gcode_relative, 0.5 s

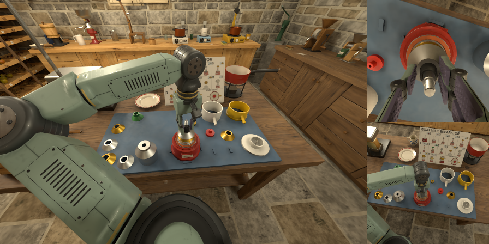R 568 -48 169, -1 0 -100, -27 96 1, 33. Base. Head -5 45. Camera 237 -7 529, 70 -6 -71, -9 -100 0

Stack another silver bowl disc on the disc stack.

G91 G1 X0.2 Y0.4 Z-8.9 A0.1 B0.1 C0.0 S50.2
